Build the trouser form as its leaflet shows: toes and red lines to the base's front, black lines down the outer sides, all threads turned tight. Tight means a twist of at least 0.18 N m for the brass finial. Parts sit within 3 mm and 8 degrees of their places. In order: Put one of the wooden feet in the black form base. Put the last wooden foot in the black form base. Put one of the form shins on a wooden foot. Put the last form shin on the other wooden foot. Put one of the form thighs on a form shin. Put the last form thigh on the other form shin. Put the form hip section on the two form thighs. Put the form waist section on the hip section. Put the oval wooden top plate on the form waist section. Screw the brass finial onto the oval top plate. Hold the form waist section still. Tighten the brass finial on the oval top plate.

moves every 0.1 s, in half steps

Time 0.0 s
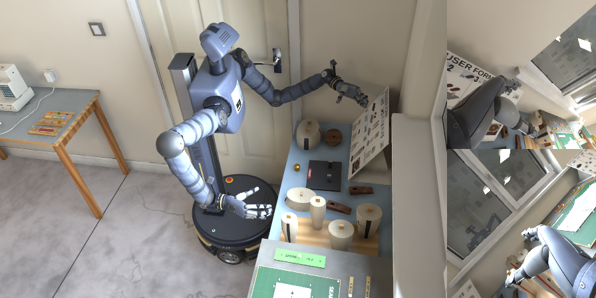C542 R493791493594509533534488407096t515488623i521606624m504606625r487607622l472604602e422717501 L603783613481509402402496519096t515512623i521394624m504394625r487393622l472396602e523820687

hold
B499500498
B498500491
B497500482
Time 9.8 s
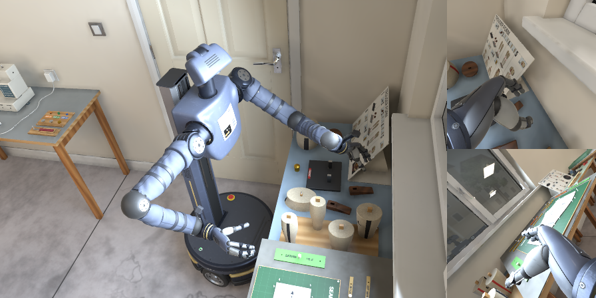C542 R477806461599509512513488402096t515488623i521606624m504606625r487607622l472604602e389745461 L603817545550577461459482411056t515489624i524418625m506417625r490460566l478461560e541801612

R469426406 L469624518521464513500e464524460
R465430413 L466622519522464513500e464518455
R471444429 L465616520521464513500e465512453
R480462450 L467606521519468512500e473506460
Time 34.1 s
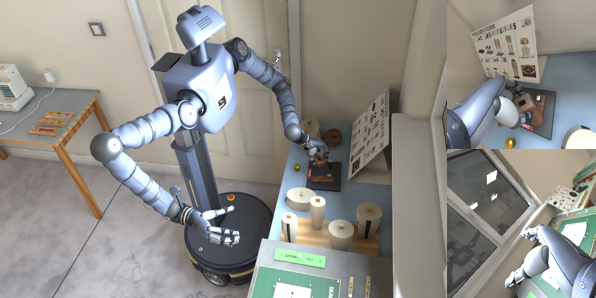C542 R470753442599510512513488402096t515488623i521606624m504606625r487607622l472604602e383687470 L562833577509598484412500452034t515478624i524429625m506429625r490457556l478458551e529777653

L532532539502434501500e483522462
L534534539502436501500
L537534541502436501500
L539536542502436501500
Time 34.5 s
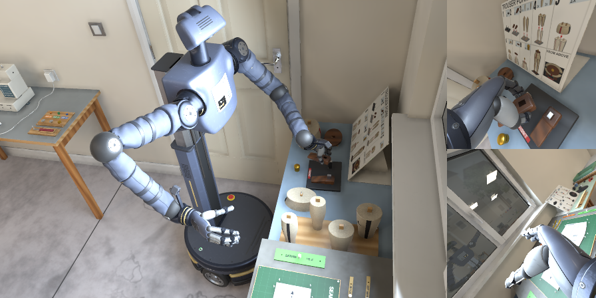C542 R470753442599510512513488402096t515488623i521606624m504606625r487607622l472604602e383687470 L570841585514598490445500417034t515478624i524429625m506429625r490457556l478458551e525782646

L539536542502442501500
L534532539502452501500
L528522530501466498500
L519514521501478498500
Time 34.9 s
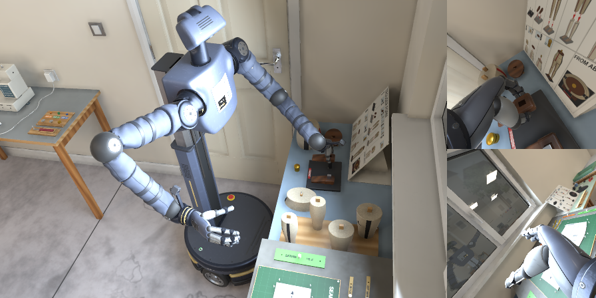C542 R470753442599510512513488402096t515488623i521606624m504606625r487607622l472604602e383687470 L577847593517599496474500404034t515478624i524429625m506429625r490457556l478458551e524783639

L509506509
hold
hold
L500500500
L500504500
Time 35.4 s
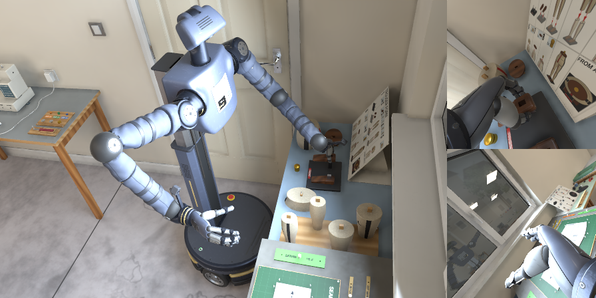C542 R470753442599509512513488402096t515488623i521606624m504606625r487607622l472604602e383687470 L578848594517599496476501403034t515478624i524429625m506429625r490457556l478458551e524783638

L500508500502500501500
L498510499504502502500e505496494
L498510499
L500510500500500500500
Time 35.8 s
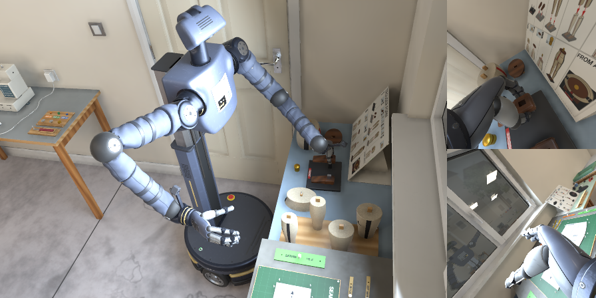C542 R470753442599509512513488402096t515488623i521606624m504606625r487607622l472604602e383687470 L578850594516599498475502403034t515478624i524429625m506429625r490457556l478458551e525783637

L500510500
L500508500
hold
hold
hold
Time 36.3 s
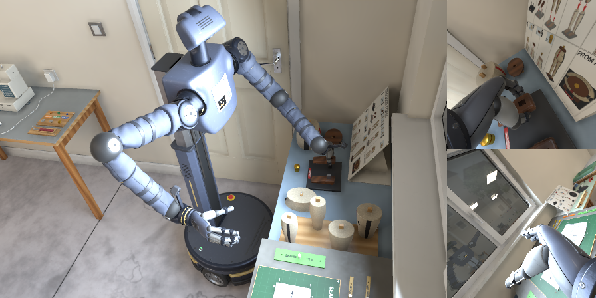C542 R470753442599509512513488402096t515488623i521606624m504606625r487607622l472604602e383687470 L578851594516599498475502403034t515478624i524429625m506429625r490457556l478458551e524783636

L500508500
L500518500
L500528500
L500534500
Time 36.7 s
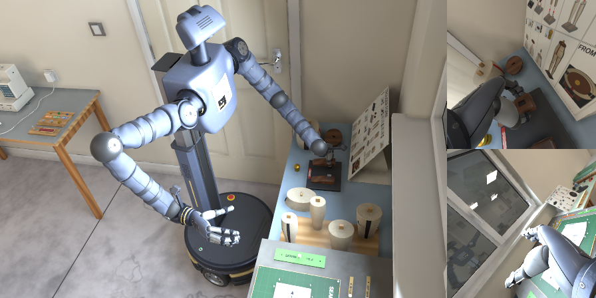C542 R470753442599509512513488402096t515488623i521606624m504606625r487607622l472604602e383687470 L578856594516599498475502403034t515478624i524429625m506429625r490457556l478458551e524784635

L498536499
L498532499
L500522500
L500514500t502477494i498512497m500511497
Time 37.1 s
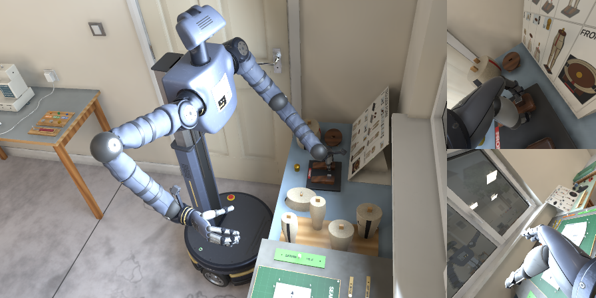C542 R470753442599510512513488402096t515488623i521606624m504606625r487607622l472604602e383687470 L578862594516599498475502403034t515478624i524429625m506429625r490457556l478458551e522784631

L500504500t500492499i499504499m500504499
Lt500501500i500499500m500499500
L500500500t500502500i501498500m500498500
Lt500503500i500497500m500497500
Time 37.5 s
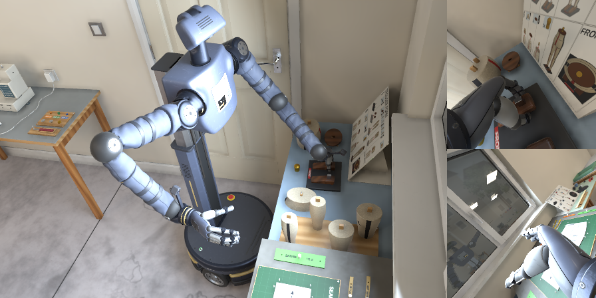C542 R470753442599509512513488402096t515488623i521606624m504606625r487607622l472604602e383687470 L578862594516599498475502403039t515481624i524427625m507427626r490457556l478458551e522784631

Lt500503500i500496500m500496500
Lt500508500i500492500m500492500r500502504l500501504
Lt500506500i500494500r500501504l500501503
Lr500502507l501502505
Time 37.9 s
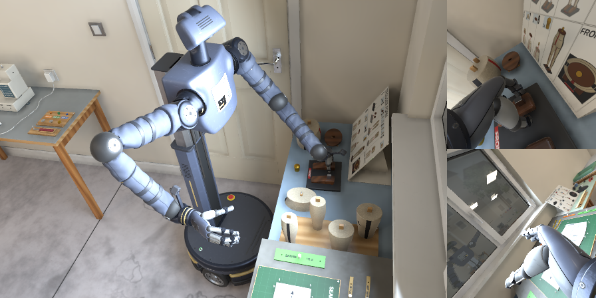C542 R470753442599509512513488402096t515488623i521606624m504606625r487607622l472604602e383687470 L578862594516599498475502403053t515488624i524419625m507419626r490458560l478459554e522784631

R502500501 L499496502l500500503
L496486503r500499503l500500503
L495472502r500500502l500500502
L494454499500502500500r500500502
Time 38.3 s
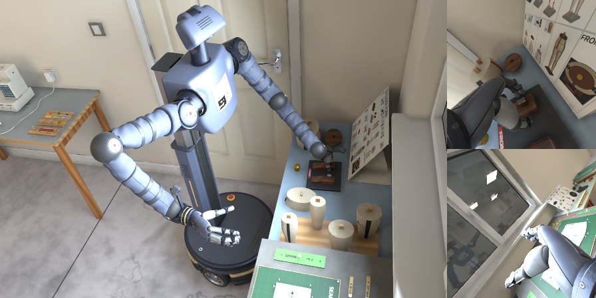C542 R470753442599509512513488402096t515488623i521606624m504606625r487607622l472604602e383687470 L577858594516599497475502403054t515488624i524419625m507418626r490459564l478460558e522784633

L493442496502506501500l500500501e512494530
L491442491503524504500l501500501e517490538
L492446485503544508500
L491444478504558511500r500501501
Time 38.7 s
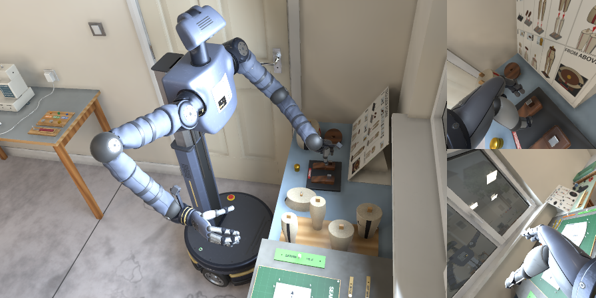C542 R470753442599509512513488402096t515488623i521606624m504606625r487607622l472604602e383687470 L575846591512599496454502411055t515488624i524419625m507418626r490459566l479460559e525783641

L492438471506562510500l500501501
R498500499 L491434464506564510500
R498500499 L489434459509564509500e534468522
L490430457510564507500e537464516
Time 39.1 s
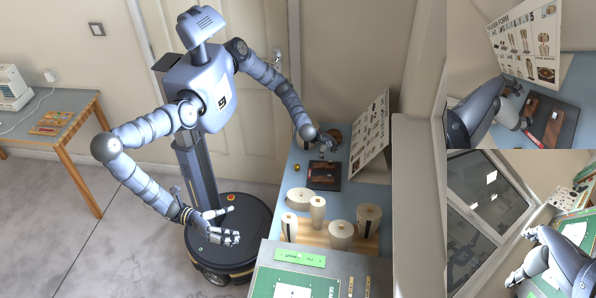C542 R470753442599509512513488402096t515488623i521606624m504606625r487607622l472604602e383687470 L572831583504600498419502442055t515488624i524419625m507418626r490460566l479461559e531777648

L490430457510562507500e537464512
R502500501 L489440463510562507500e534466513
L489452468511564505500e530468515
L491460469510564503500e526468515
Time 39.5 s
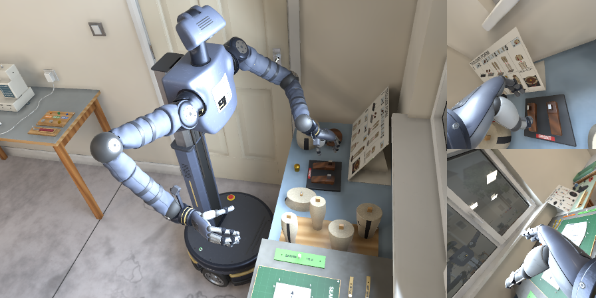C542 R470753442599509512513488402096t515488623i521606624m504606625r487607622l472604602e383687470 L570819576500600505401501485055t515488624i524419625m507418626r490460566l479461559e538770650

R498498499 L491466469511564501500e525468513
R498500499 L490470470512562499500e523468512
L488474470512562499500
L488476470510564498500
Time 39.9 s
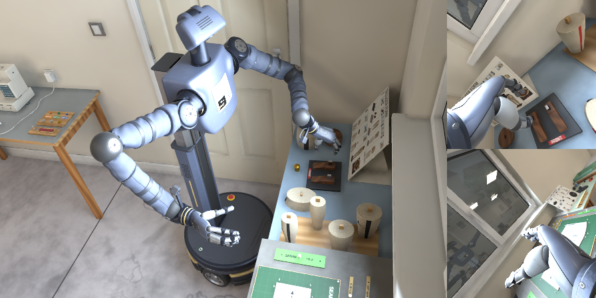C542 R470753442599509512513488402096t515488623i521606624m504606625r487607622l472604602e383687470 L568813570506599513405501531055t515488624i524419625m507418626r490460566l479461559e543763652

L488478470510564498500
L487480469509564496500
L487482469508562493500
L485484468508562493500e518470505
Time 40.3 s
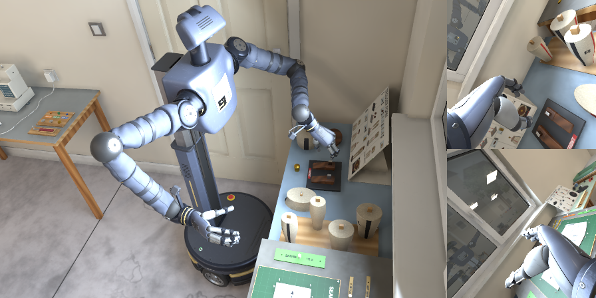C542 R470753442599509512513488402096t515488623i521606624m504606625r487607622l472604602e383687470 L565809563516597515430501571055t515488624i524419625m507418626r490460566l479461559e546758654

L485488468506564492500e519468503
L485490468505564491500e516470504
L483494467505564491500e515472501
L484496465504564488500
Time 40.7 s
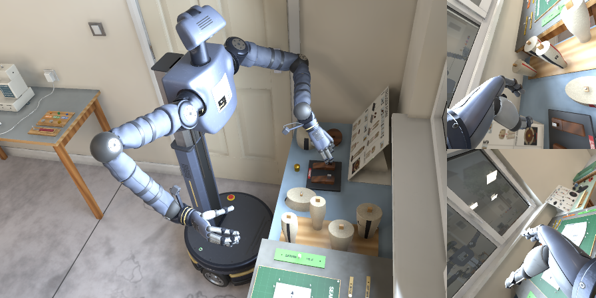C542 R470753442599509512513488402096t515488623i521606624m504606625r487607622l472604602e383687470 L562807555529595509470500595055t515488624i524419625m507418626r490460566l479461559e550751654

L484498465504562488500
L482500464501562489500
L483502462498564490500
L483506462498564490500
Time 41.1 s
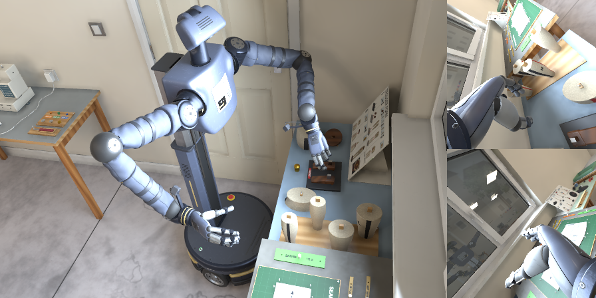C542 R470753442599509512513488402096t515488623i521606624m504606625r487607622l472604602e383687470 L559807547538592493516500599055t515488624i524419625m507418626r490460566l479461559e553746652

L482508460496564489500
L480512456496564489500e526450453
L480514456496562491500e527442442
R500500500 L482516460495554493500
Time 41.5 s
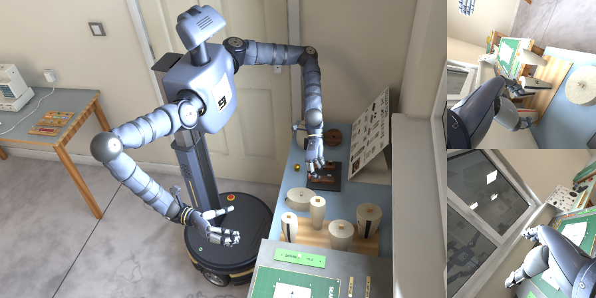C542 R470753442599509512513488402096t515488623i521606624m504606625r487607622l472604602e383687470 L555810537537589473558500581055t515488624i524419625m507418626r490460566l479461559e558736642

L488516465495546493500
L488516465495544493500e497518467
L484518461492548494500e481564475
L480522456491554495500
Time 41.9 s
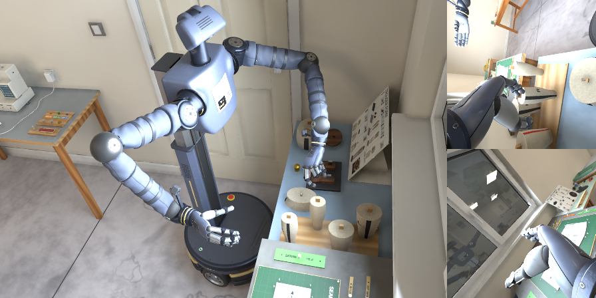C542 R470753442599509512513488402096t515488623i521606624m504606625r487607622l472604602e383687470 L552814528530586458582500557055t515488624i524419625m507418626r490460566l479461559e558739634

L480522450491554495500
L479524449491552495500
L481518457493540496500
L488512470495526497500
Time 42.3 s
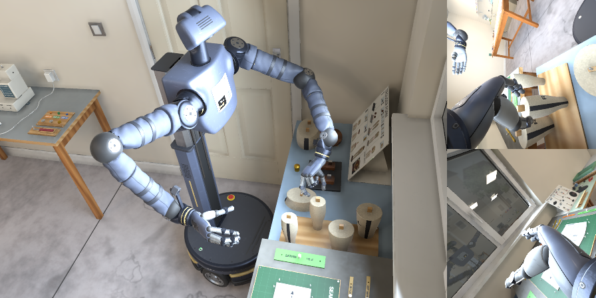C542 R470753441599510512513488402096t515488623i521606624m504606625r487607622l472604602e383687470 L547818518515583446596500528055t515488624i524419625m507418626r490460566l479461559e552751623

L495506484496514498500
hold
hold
hold
hold
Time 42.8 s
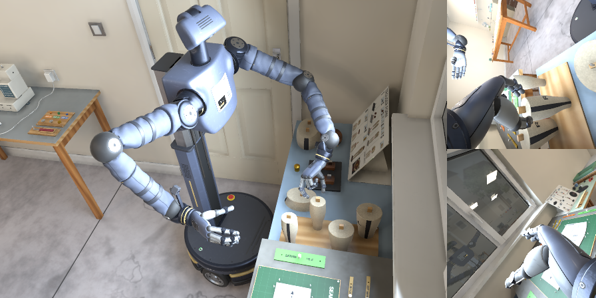C542 R470753442599509512513488402096t515488623i521606624m504606625r487607622l472604602e383687470 L546818517513582444597500524055t515488624i524419625m507418626r490460566l479461559e551752619

Lt500502501i500495500m500499500
Lt500516500i500481497m500489499r500500504l500500502
Lt498531494i499467491m499472494r497485534l500498522
Lt499539486i498462485m498462488r496447548l496472543
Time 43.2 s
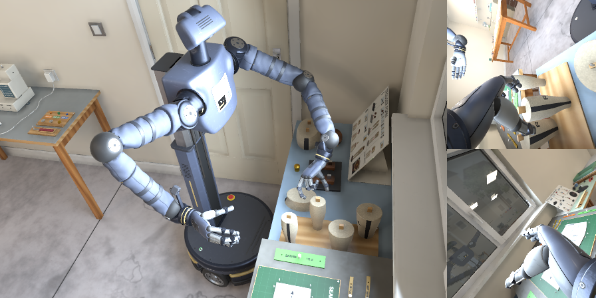C542 R470753442599509512513488402096t515488623i521606624m504606625r487607622l472604602e383687470 L547818517514582444597500524096t514512622i523392620m506398622r489454591l479462575e551752619

Lt499530484i497473486m498467485r495422532l491430532
Lt501517487i498485490m498482490r499432505l489421501
Lm499490494r502466492l495450483
Lt501502497r502484492l501483487
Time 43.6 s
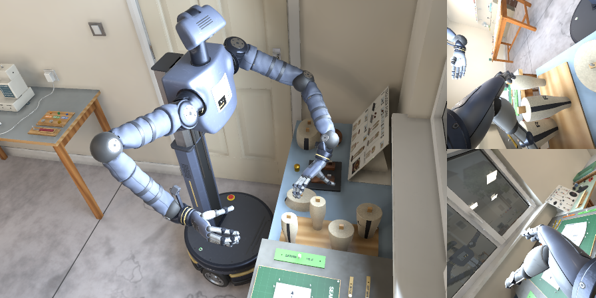C542 R470753442599509512513488402096t515488623i521606624m504606625r487607622l472604602e383687470 L546818517514582444597500524096t515536607i521371607m504371609r487377609l469381590e551752619

Lt500498501i500501501m500501501r501496499
Lt500491508i500510509m500512509r500509508l503509508
L501502498t500489509i500512510m500513510l502511510
L500506496t500489508i500513510m500512509r500513509l501511509
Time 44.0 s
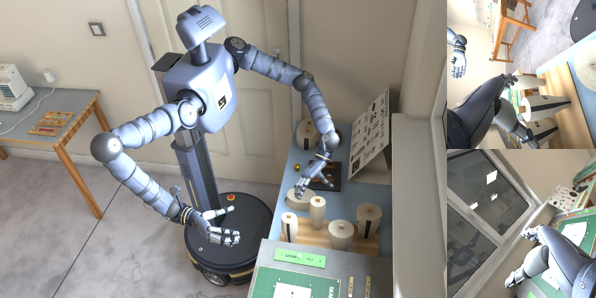C542 R470753442599509512513488402096t515488623i521606624m504606625r487607622l472604602e383687470 L547819517514582444597500524096t515527615i521381616m504381618r487383615l472388597e551752619

L500506496t500492505i500514509m500512508r500512507l500510507
L500506496i500514508m500513506r500512505l500510507
L502506496t500496502i500516505m500513503r500512502l500509506
L502508496t500495503i500513502m500512501r500511501
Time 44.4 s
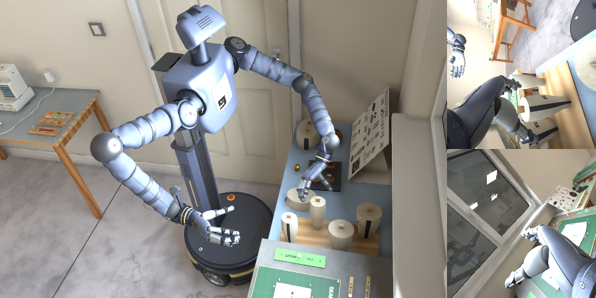C542 R470753442599509512513488402096t515488623i521606624m504606625r487607622l472604602e383687470 L547820516513582444597500524096t515519619i521400625m504398625r487399621l472400605e550753618

L503508495t500492504m500506500r500506500
L501508494t500490504i500504500m500506500r500505500l500502501
L500508496t500487503
L500508496
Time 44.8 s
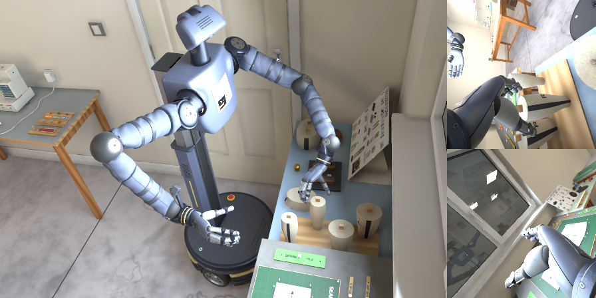C542 R470753442599509512513488402096t515488623i521606624m504606625r487607622l472604602e383687470 L547822514513582444597500524085t515506624i521406625m504405625r487405621l472404607e549754616

L500508496t500493500
L500506496t500496500i500502500m500502500
L502506496t500499500i501500500m500500501
L504510493500502500500t500499500
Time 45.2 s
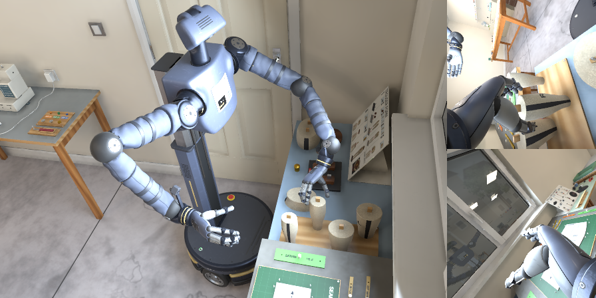C542 R470753442599509512513488402096t515488623i521606624m504606625r487607622l472604602e383687470 L547823513513582444597500524080t515501624i521407625m504406626r487405621l472404607e548755615

L503514490i500499500
L503518486
L503522486t500498500i500502500m500501499r500502500l500501501
L503522486t500490500i500510500m500509499r500510500l500509503
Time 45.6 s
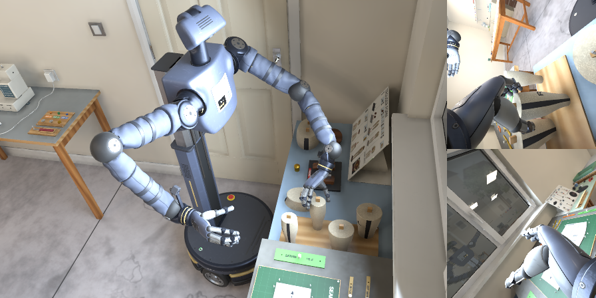C542 R470753442599509512513488402096t515488623i521606624m504606625r487607622l472604602e383687470 L548828510513582444597500523077t515499624i521408625m504407625r487407621l472405607e545757610

L504518488t500488500i500512500m500512500r500512500l500510502
L504510493t500489500i500511500m500512500r500511500l500509501
Lt500495500i500502500m500501500r500505500l500505500
Lt501484499i500508500m500501500
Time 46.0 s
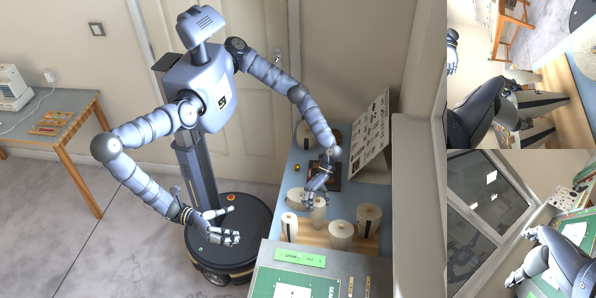C542 R470753442599509512513488402096t515488623i521606624m504606625r487607622l472604602e383687470 L548829509513582444597500523059t514490624i521416625m504417625r487419621l472417609e543758607

L499502502t503472496i500514499m500503499
Lt503470495i499517498m500506499
L500502500t504469493i499522497m500510498r500501500l500502500
Li499523497r500504500l500504500
L500492500e509490505
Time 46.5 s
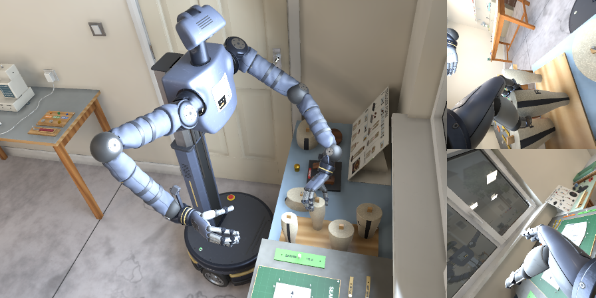C542 R470753442599509512513488402096t515488623i521606624m504606625r487607622l472604602e383687470 L548829509513582444597500523055t514486624i521415625m504417625r487421622l472419609e543758607

L500478500t504471494
L503458504t503472494i499520498m500508499
L503438508t502475495i500518498m500507499
L512436535t502478496i500516498m500506499
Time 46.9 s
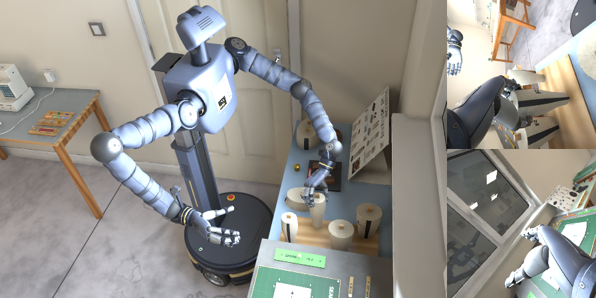C542 R470753442599509512513488402096t515488623i521606624m504606625r487607622l472604602e383687470 L549822510513582444597500523055t515487625i521415625m504418625r487423622l472421609e548754611

L522444567500498500500t501481497i500515499e539466578
L535458596t501482497e535468600
L539466609m500505499e523476606
L540476616499498502500i499516498e512480609
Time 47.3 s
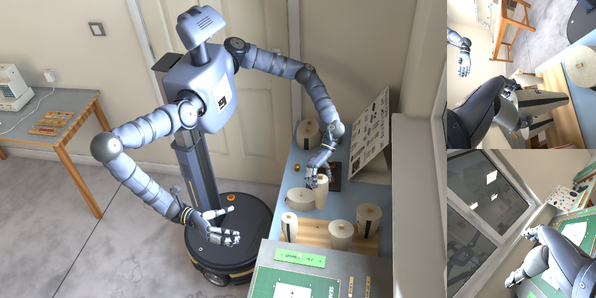C542 R470753442599509512513488402096t515488623i521606624m504606625r487607622l472604602e383687470 L555812528514582444597500524056t515487624i521415625m504418625r487423622l472421609e555748630

L540482616t501479497i499517498m500506499e505478606
L539486614t502477496i499518498
L539486614502500501500
L540490616502498501500
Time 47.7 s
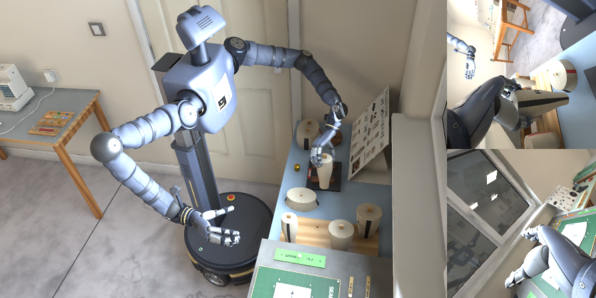C542 R470753442599509512513488402096t515488623i521606624m504606625r487607622l472604602e383687470 L563808552514582444597500525056t515487624i521416625m504418625r487423622l472421609e554744652

L542496617e480482584
L541504619500498500500e479478577
L540510616
R500500500 L538516607502498501500
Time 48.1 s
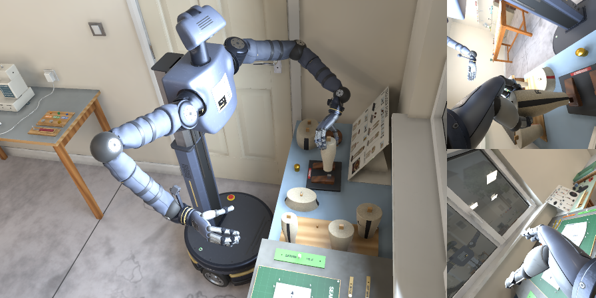C542 R470753442599509512513488402096t515488623i521606624m504606625r487607622l472604602e383687470 L572809577515582445596500527056t515487624i521416625m504418625r487423622l472421609e550740669

L533522590
L524522568
L516516544
L507510521
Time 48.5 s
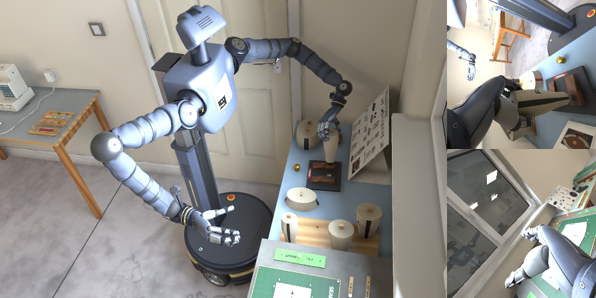C542 R470753442599510512513488402096t515488623i521606624m504606625r487607622l472604602e383687470 L578813593515582445596501527056t515487624i521416625m504418625r487423622l472421609e546741675

R498500499
Lt501477496m501506499
hold
R502500501 L499498502500498500500
L501502503
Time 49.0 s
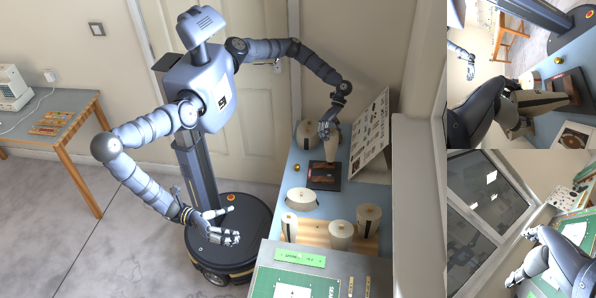C542 R470753442599510512513488402096t515488623i521606624m504606625r487607622l472604602e383687470 L578814594515582445596500528056t515487624i521416625m504418625r487423622l472421609e546741675

R500500500 L502508501
L503510499
R498500499 L503512499
L500510500
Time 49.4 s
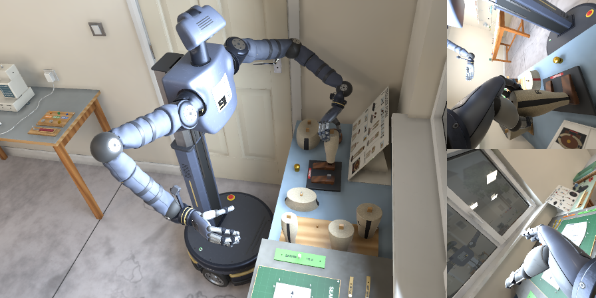C542 R470753442599509512513488402096t515488623i521606624m504606625r487607622l472604602e383687470 L579816594516582445596500528056t515487624i521416625m504418625r487423622l472421609e546742674

L498510499
Le504496497
L500502500
hold
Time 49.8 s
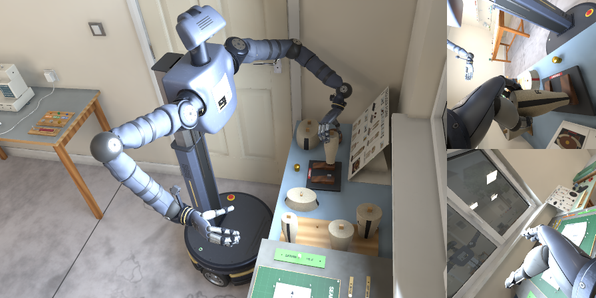C542 R470753442599510512513488402096t515488623i521606624m504606625r487607622l472604602e383687470 L579817594516582445596500528056t515487624i521416625m504418625r487423622l472421609e546742673

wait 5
L499500502
hold
hold
L500504500
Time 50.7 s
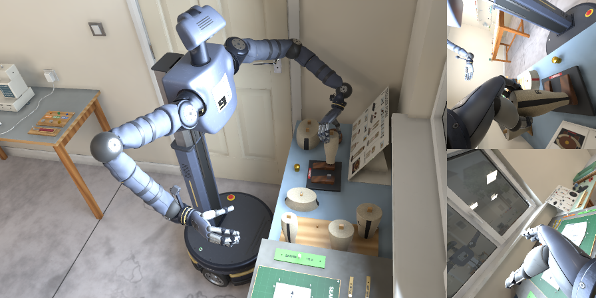C542 R470753442599509512513488402096t515488623i521606624m504606625r487607622l472604602e383687470 L579817594516582445596500528056t515487624i521416625m504418625r487423622l472421609e546742674

L500510500
L498514499
L500516500
L500514500
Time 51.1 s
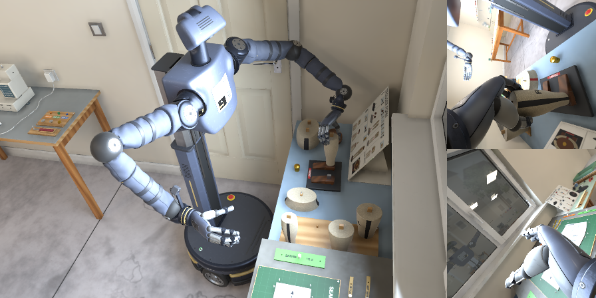C542 R470753442599510512513488402096t515488623i521606624m504606625r487607622l472604602e383687470 L579821594516582445596500528056t515487624i521416625m504418625r487423622l472421609e546743673

L500510500t501483498i500513499m500504500
Lt500494500i500504500m500501500
L500500500t500501500i500499500m500499500r500499500l500499500
L500500500t500502500i500498500m500498500r500497500l500497500
Lt500503500i500497500m500497500r500496500l500496500
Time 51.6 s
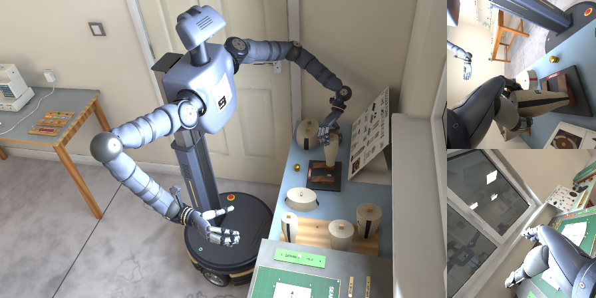C542 R470753442599509512513488402096t515488623i521606624m504606625r487607622l472604602e383687470 L579821594516582445596500528060t515490624i521414625m504416625r487422622l472420609e546744672

Lt500504500i500496500m500496500r500495500l500495500
Lt500511500i500491500m500491500r500486500l500487498
Lt500509500i500495500
Lt500505500
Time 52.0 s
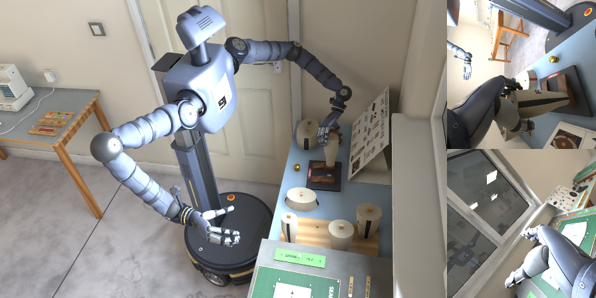C542 R470753442599509512513488402096t515488623i521606624m504606625r487607622l472604602e383687470 L579821594516582445596500528077t515499625i521406625m504408625r487409622l472406608e546744672

L499498502
L496488507
L495476515
L494456521
